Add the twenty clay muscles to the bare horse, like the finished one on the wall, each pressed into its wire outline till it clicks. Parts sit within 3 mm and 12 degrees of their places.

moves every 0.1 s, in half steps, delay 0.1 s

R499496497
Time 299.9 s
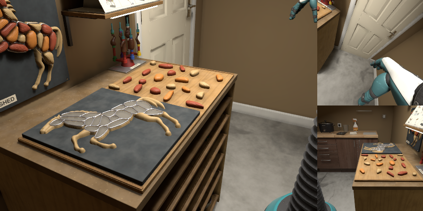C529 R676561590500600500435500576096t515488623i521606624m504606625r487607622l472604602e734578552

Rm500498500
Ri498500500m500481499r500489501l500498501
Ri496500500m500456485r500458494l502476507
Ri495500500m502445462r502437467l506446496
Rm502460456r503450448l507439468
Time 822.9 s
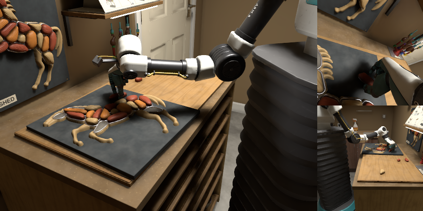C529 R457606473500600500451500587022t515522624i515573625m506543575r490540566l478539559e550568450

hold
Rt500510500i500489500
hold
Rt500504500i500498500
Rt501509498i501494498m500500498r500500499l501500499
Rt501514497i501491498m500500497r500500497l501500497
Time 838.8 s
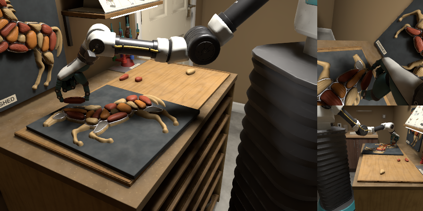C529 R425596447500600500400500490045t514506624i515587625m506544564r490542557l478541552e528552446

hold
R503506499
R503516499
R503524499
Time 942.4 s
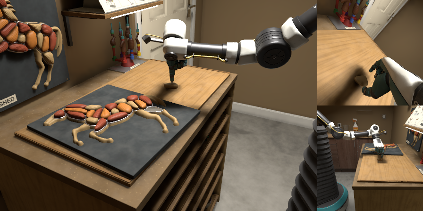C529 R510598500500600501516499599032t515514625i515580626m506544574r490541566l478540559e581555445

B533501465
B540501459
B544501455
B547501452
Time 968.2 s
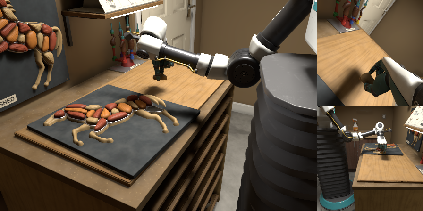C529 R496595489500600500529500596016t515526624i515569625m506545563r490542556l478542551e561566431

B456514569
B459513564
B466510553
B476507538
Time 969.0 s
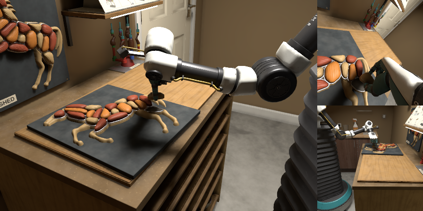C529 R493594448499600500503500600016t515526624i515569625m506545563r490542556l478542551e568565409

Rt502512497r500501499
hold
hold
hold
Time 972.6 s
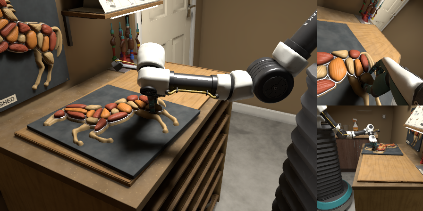C529 R491603445500600500516500599021t515523624i515573625m507544564r490542556l478541551e566564406

Rm500500506r500499503l501498506
R503490497t501494501m500499505r500500504
R501476496m500499504r500500504l500500503
R501466498l500500502
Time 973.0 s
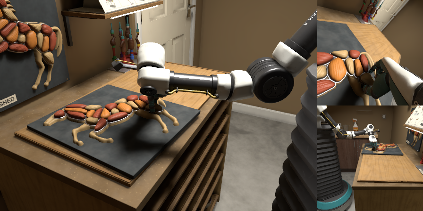C529 R491603445500600500516500599027t515518624i515575625m507544572r490540562l479539557e566564406

R501466498t500502500r500500502
R503476499t500504500
hold
R503492499
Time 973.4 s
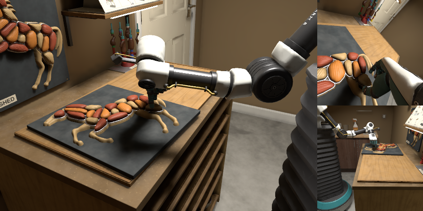C529 R491598445500600500516500599028t515516625i515575625m507543574r490540566l478539559e565564406

hold
hold
R498496512
R492496525
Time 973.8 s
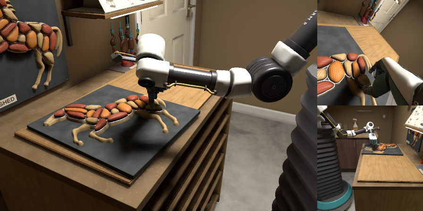C529 R491597445500600500516500599026t515518625i515575625m507543574r490540566l478539559e565564406

R490496537
R491496535
R494504521
R498510510
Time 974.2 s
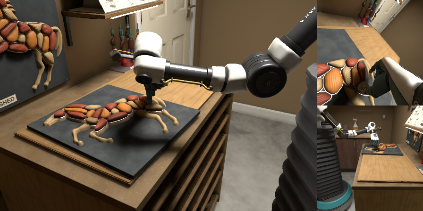C529 R489597451500600500516500599026t515518625i515575625m507543574r490540566l478539559e563562410

R502524501
R505530498
R510514495
R521494495
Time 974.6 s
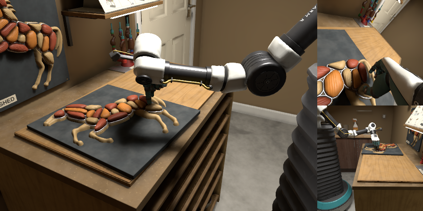C529 R489599452499600500517501599026t514518624i515575625m507543574r490540566l478539559e563562411

R534490496
R541494494
R533512493
R517524494
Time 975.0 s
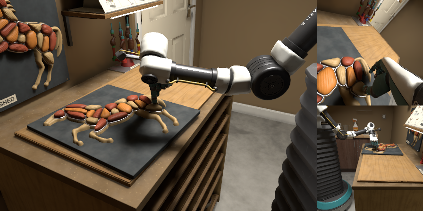C529 R494598452500600500516500599026t516519625i515575625m507543574r490540566l478539559e567565411

R501508496
R492490499t497500500
R485490501t496499500
R485496501
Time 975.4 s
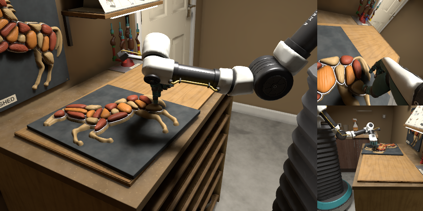C529 R494598451500600499516501599025t516519625i515575625m507543574r490540566l478539559e568565411

R491518496
R497530497t501500500
R503532497
R505532498t504499501
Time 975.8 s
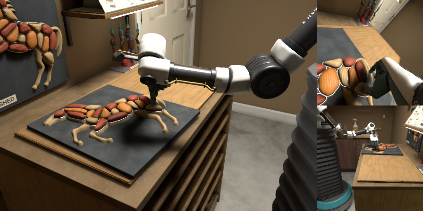C529 R492599452499600500516500599025t512520624i515575625m507543574r490540566l478539559e566564411

Rt504498501
R503528499
R503516499t504498502
R503504497t504498502
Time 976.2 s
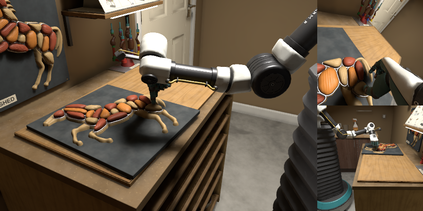C529 R492599452498600498516502599025t513519623i515575625m507543574r490540566l478539559e566564412

R503492497
R502486494t503498501
R498484482504498500500
R496488471t499500499
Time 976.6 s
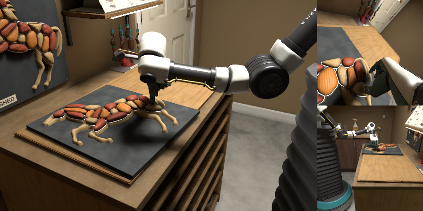C529 R492598452500600499516501599027t517517625i515575625m507543574r490540566l478539559e566564412

R497498464502498501500t498501499
R497504469500498500500
R500516478
R500524489500498500500
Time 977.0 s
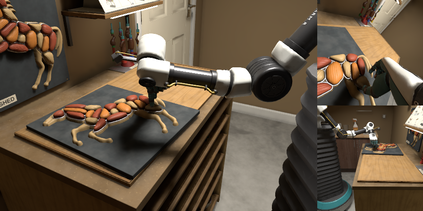C529 R491598446500600500515500599026t516518625i515575625m507543574r490540566l478539559e566564407

R501526496
R501518496
hold
hold
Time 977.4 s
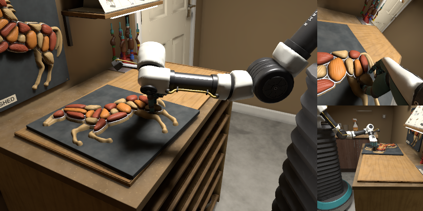C529 R491603445500600500514500599026t515518624i515575625m507543574r490540566l478539559e566565406

hold
Rt499505500i500495500
hold
Rt500505500i500494500
Rt500504500i500495500
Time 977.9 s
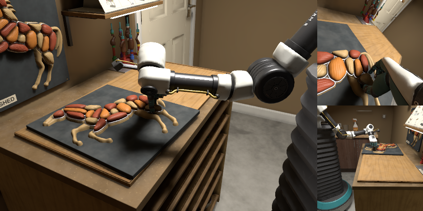C529 R491603445500600500514500599021t515522624i515572626m507543574r490540566l478539559e566565406

R503496499i500497499
Rt501507498i501494498m500500498r500500498l501500498
Rt501511497i501490497m500500497r500500497
Rm500500497l501500497
Rt501511498i501490498m500500497r500500497
R502492501m500500497r500500497l500500498
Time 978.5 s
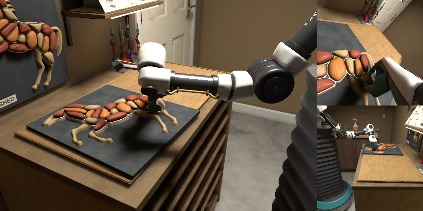C529 R491603445500600500514500599017t515524624i515568625m507543571r490540563l479539557e566565406

R502486501m500500497r500500497l500500498
R503480499t501512498m500500497r500500497l500501498
R501468498t501513497m500500497l500501498
R501456498t500509498i500497499m500500497r500501498l500501498
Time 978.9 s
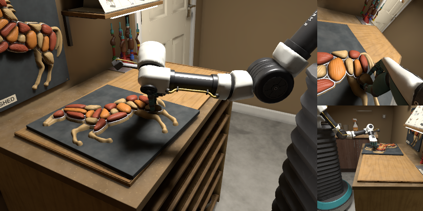C529 R491601445500600500514500599014t515525624i515564624m507543567r490540560l479540554e566565406

R503458499i500499500m500501499l500501499
R503474499t499493502i499507502m499500509r500500507l500499506
hold
hold
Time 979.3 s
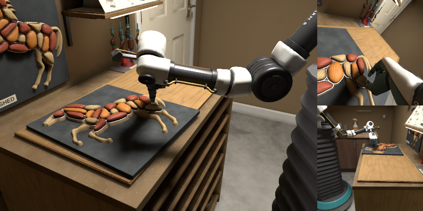C529 R491595445500600500514500599005t515532623i516562624m507543567r490540560l479540554e565564406

hold
R501482496t500488500i500512500
R500464496t500477500i500523500
R493436491i500520500
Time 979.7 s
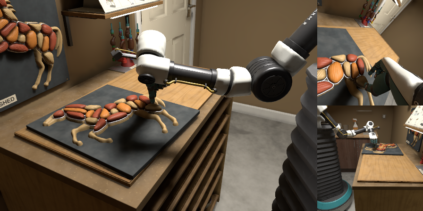C529 R491595445500600500514500599017t515525624i515569625m506543574r490540566l478539559e565564406

R485420483
R472416472
R464428465
R461446461
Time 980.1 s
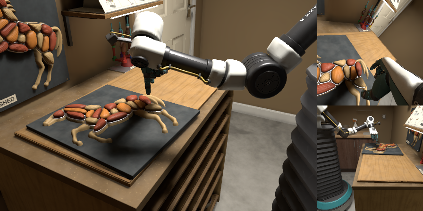C529 R488582443500600500514500599047t515504624i515589625m506543574r490540566l478539559e559560405

R464464465
R472482472
R481490482
R491496490
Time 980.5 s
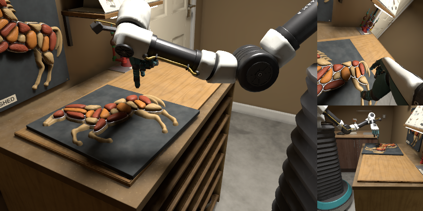C529 R481574436500600500514500599047t515504624i515589625m506543574r490540566l478539559e552553400

hold
hold
R503496497
hold
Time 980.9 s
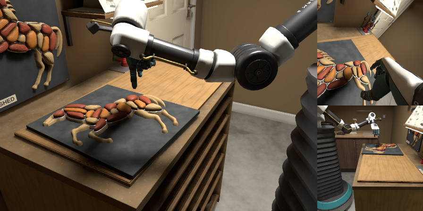C529 R480574435500600500514500599047t515504624i515589625m506543574r490540566l478539559e551552399

hold
hold
hold
hold
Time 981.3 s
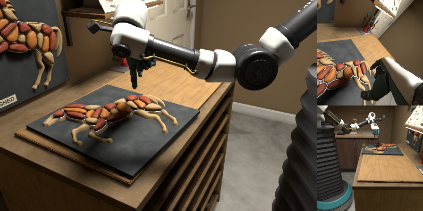C529 R480574435500600500514500599047t515504624i515589625m506543574r490540566l478539559e551552399

hold
hold
hold
hold
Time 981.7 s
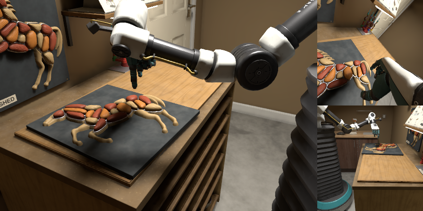C529 R480574435500600500514500599047t515504624i515589625m506543574r490540566l478539559e551552399

done
